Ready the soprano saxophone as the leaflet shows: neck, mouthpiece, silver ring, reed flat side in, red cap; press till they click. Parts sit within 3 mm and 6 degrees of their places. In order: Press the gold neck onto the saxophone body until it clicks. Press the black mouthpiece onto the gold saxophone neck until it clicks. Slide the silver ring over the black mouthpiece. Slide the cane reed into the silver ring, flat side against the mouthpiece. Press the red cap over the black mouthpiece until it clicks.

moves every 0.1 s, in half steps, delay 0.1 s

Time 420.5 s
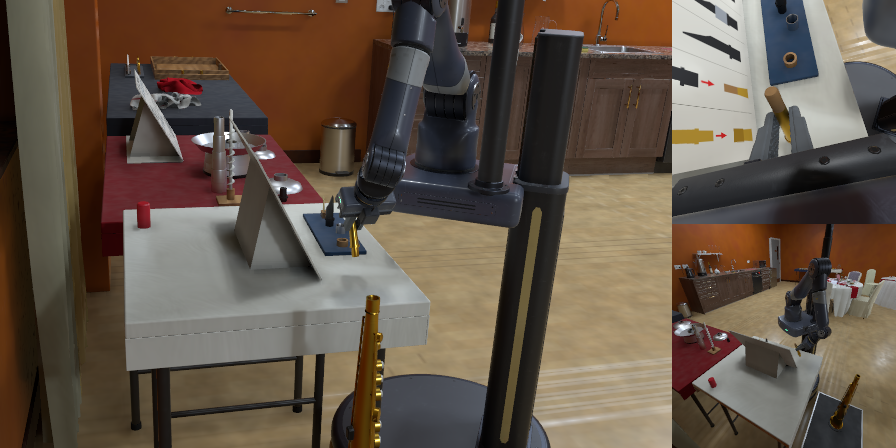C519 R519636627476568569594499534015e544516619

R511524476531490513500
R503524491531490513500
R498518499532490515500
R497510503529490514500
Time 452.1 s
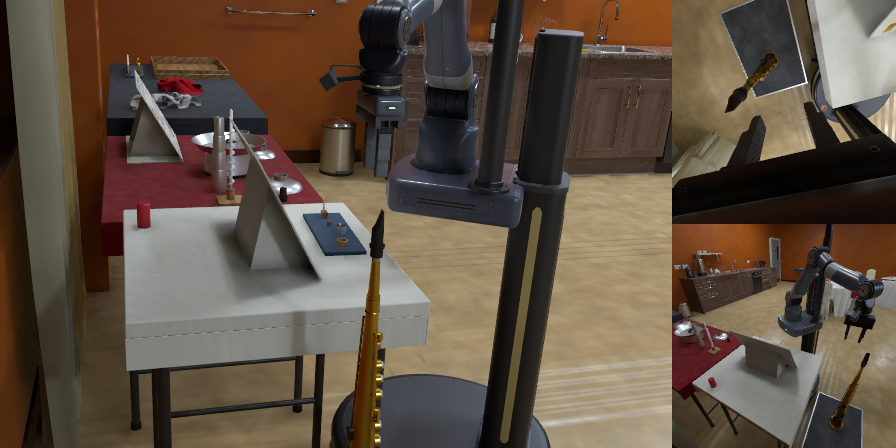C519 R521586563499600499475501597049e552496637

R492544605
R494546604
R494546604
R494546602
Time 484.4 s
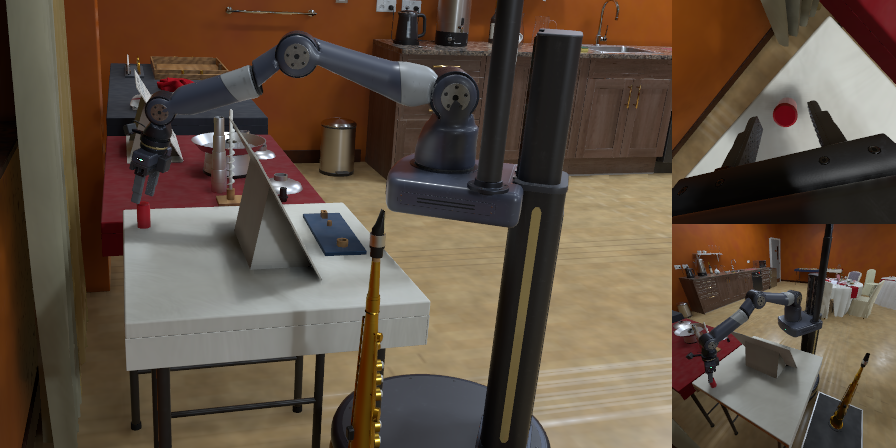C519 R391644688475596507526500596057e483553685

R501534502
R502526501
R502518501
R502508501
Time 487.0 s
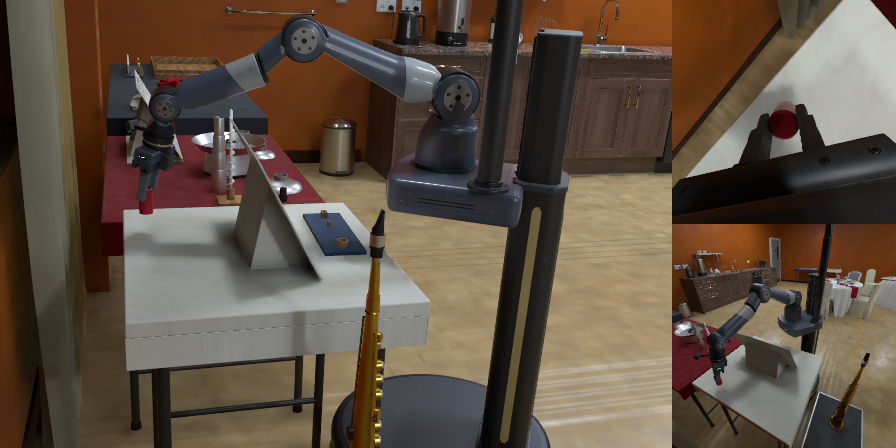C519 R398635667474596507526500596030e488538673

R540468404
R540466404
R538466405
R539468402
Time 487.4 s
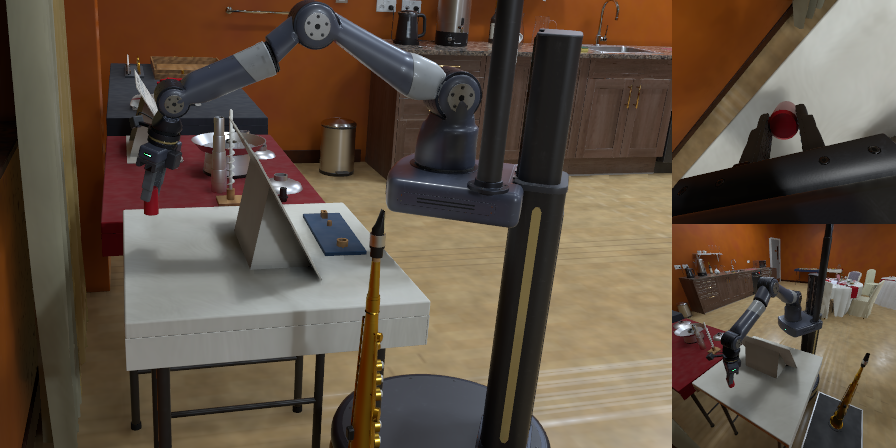C519 R407627643475596507527500596030e494531662

R539468402
R540468404
R538466405
R538466405
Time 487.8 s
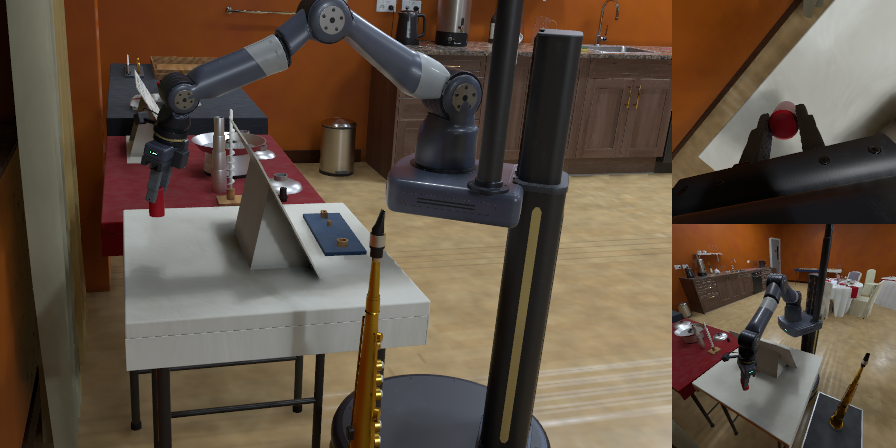C519 R415620621475596507527500596030e500528651

R538468405
R540468404
R544468405
R550468410
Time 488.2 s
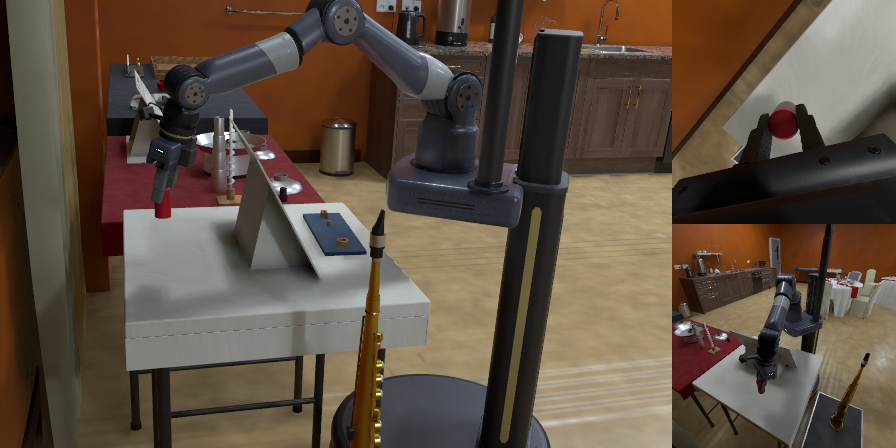C519 R423614603475597507527500596030e505529641

R558466415
R568464421
R577464429
R584466439500500500500
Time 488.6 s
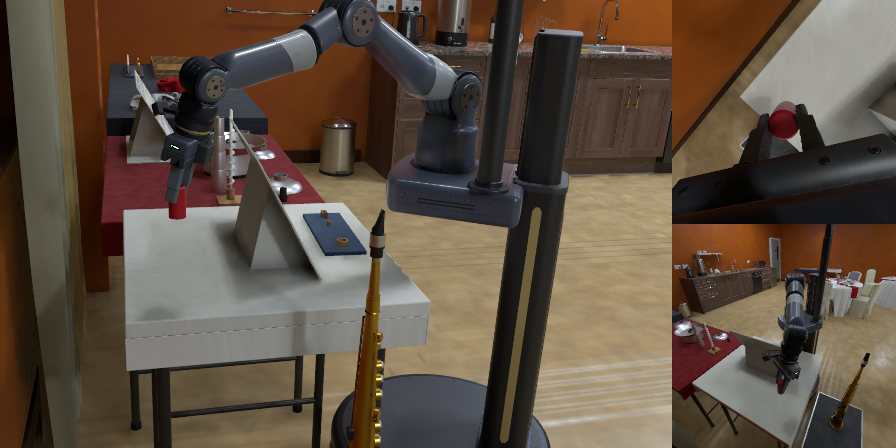C519 R436607584475596506527501596030e514526633

R588466446
R593468449
R594468451
R594468453
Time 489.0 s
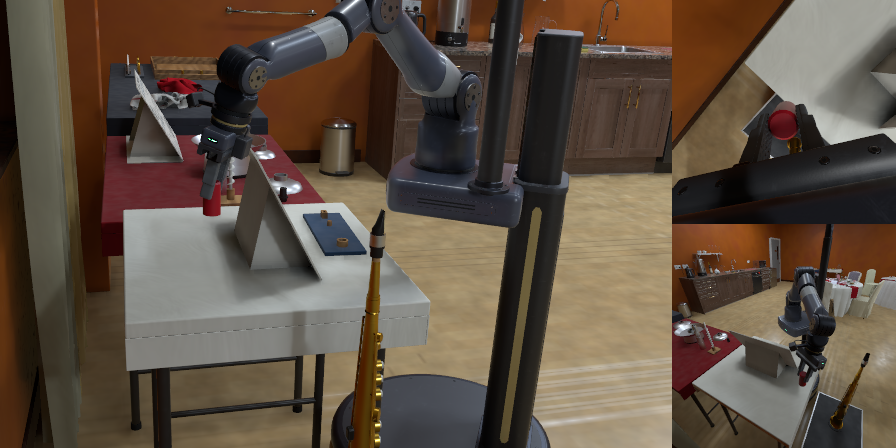C519 R458599570474596506526501596030e525518629

R594468453
R592468451
R592468451
R592468451
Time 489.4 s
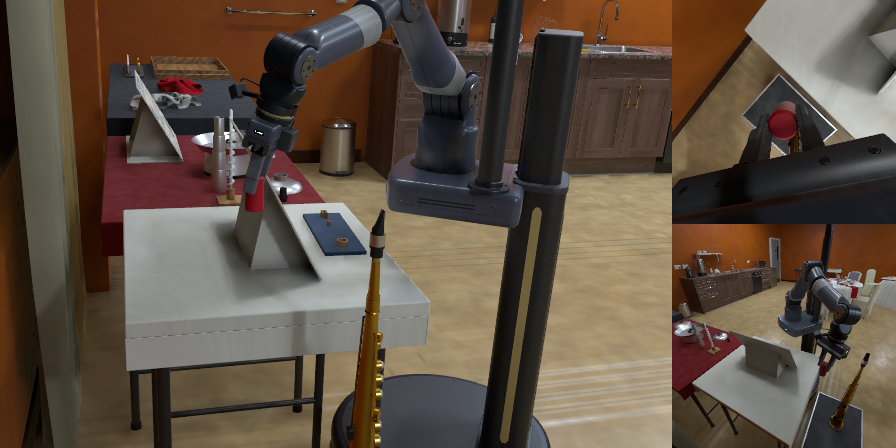C519 R478593559474596506526501596030e536513625

R592468453
R592468451
R592466451
R590468452500500500500
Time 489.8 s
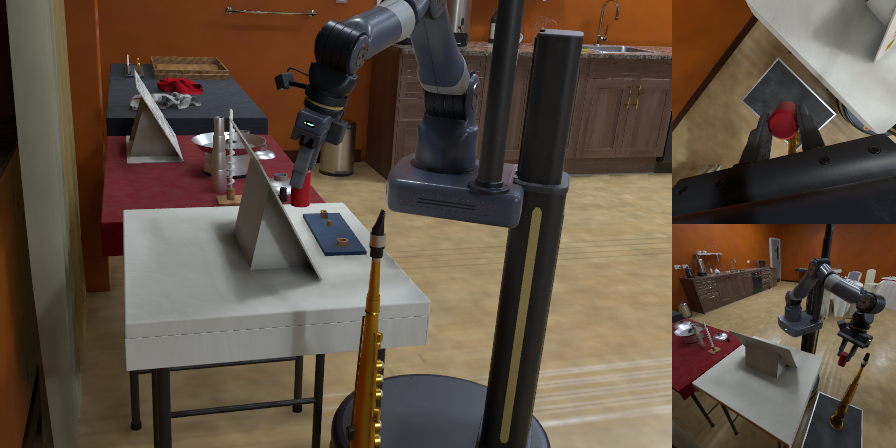C519 R498586548475597506527501596030e545513621

R594468451
R590472452
R580478459
R563486468
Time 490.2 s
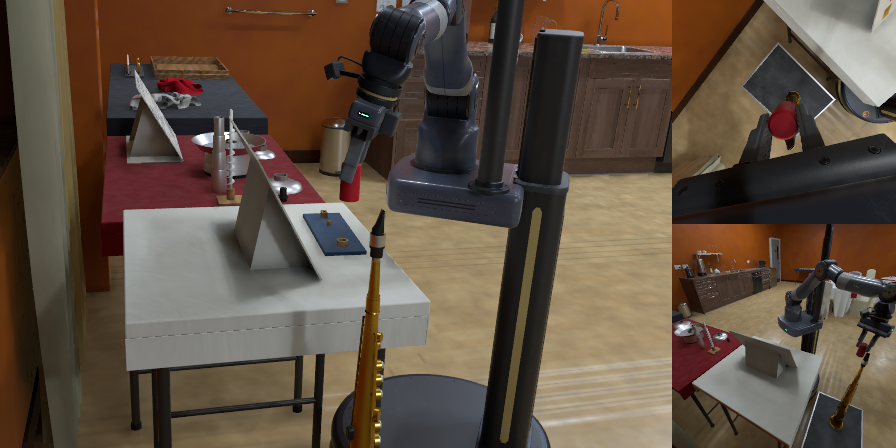C519 R515580538474596506526501596030e554516615

R542496479
R522506489
R508506498
hold
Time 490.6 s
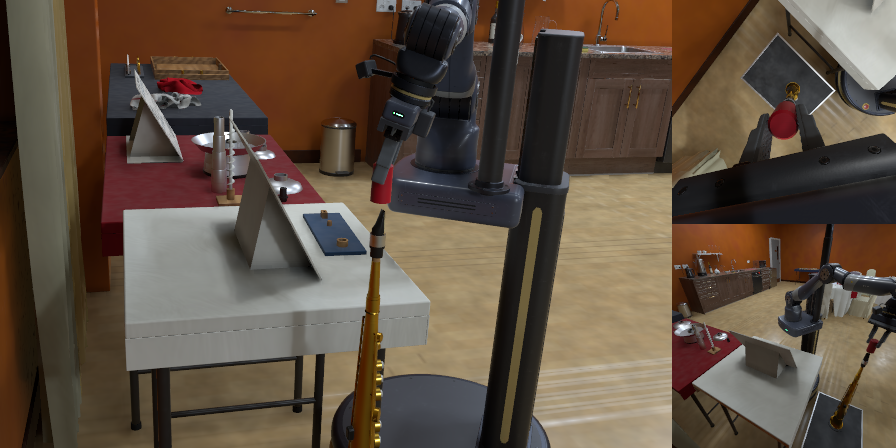C519 R524580534475597506527501596030e557519613

hold
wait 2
R497500505
R495500506
hold
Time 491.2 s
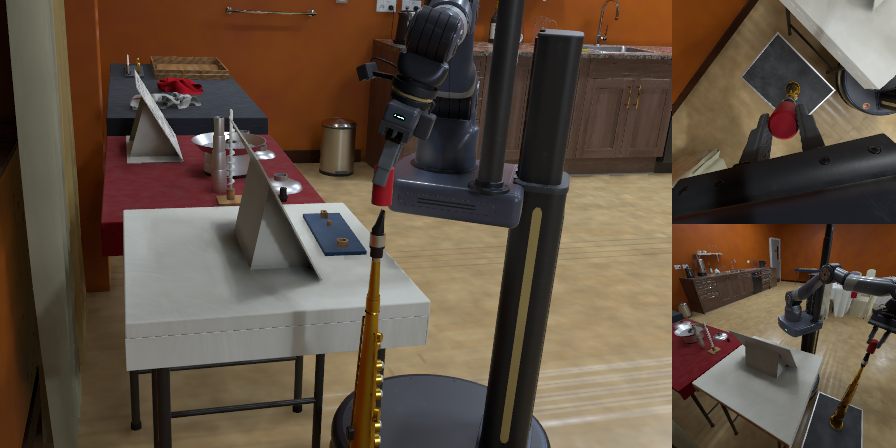C519 R523580534475597506526501596030e557518613

hold
hold
R501510502
R503520503501500502500
R503530503
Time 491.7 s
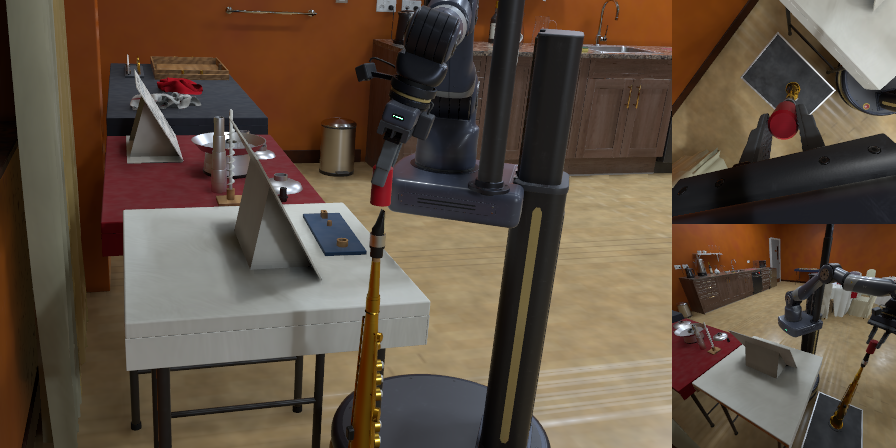C519 R523583534474596507527501596030e557519613

R501536502
R499540502
R499542504
R501536504
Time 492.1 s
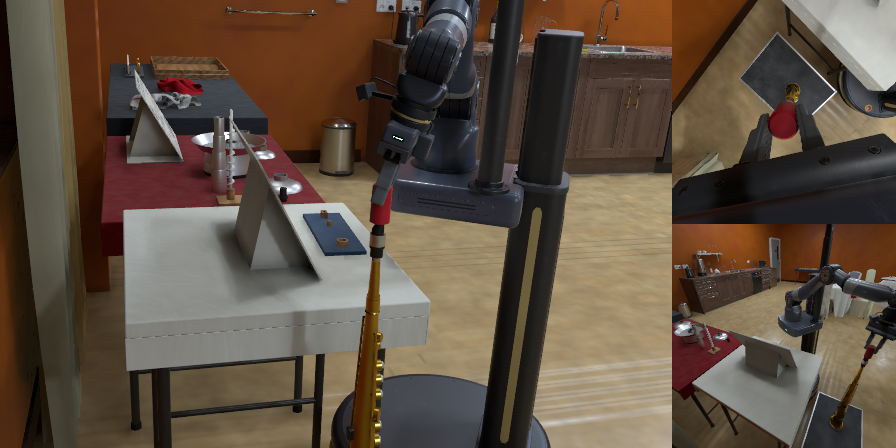C519 R523590534474596507527501596030e557520612

R501528502
R501520502
R501516502
R501522502
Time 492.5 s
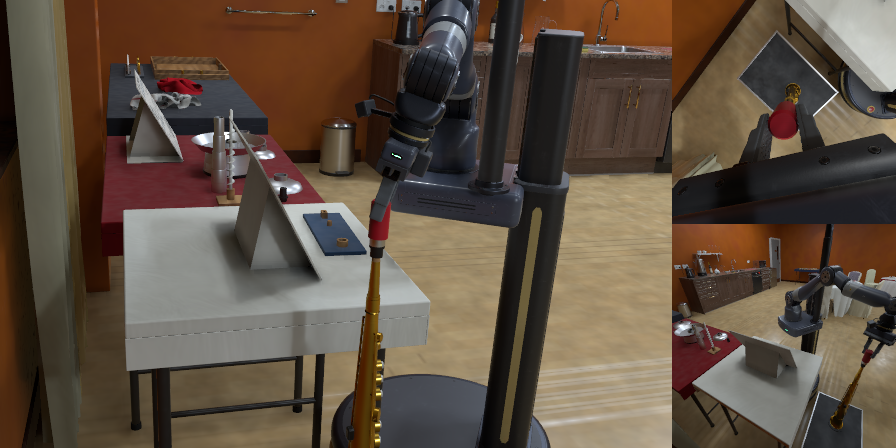C519 R523596534474596507526501596030e557521611

R499512502
R499518504
R499524502
R499530502
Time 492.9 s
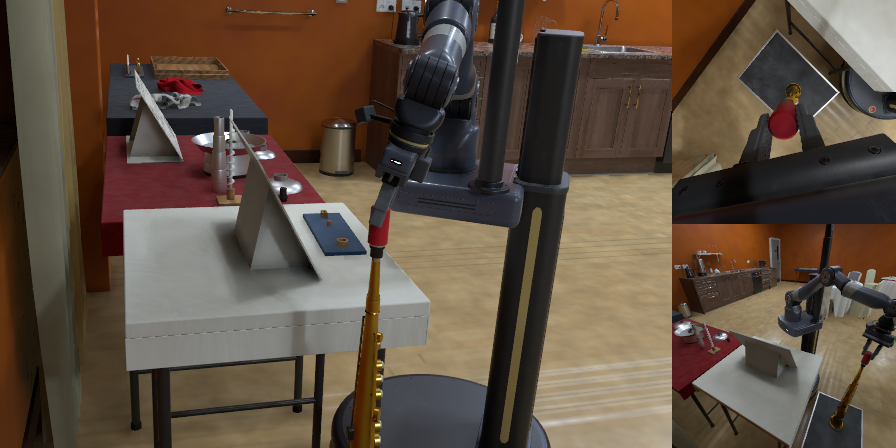C519 R523597534473596506526501596030e556521611

R499534502
R499534502
hold
hold
R499522504
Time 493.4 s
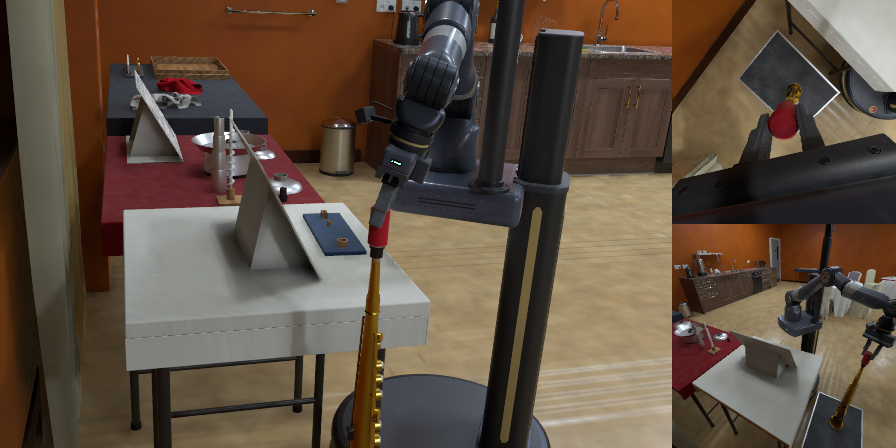C519 R523597534473596506526501596030e556522610

R501510504
R501504502
R501500502499500498527
hold
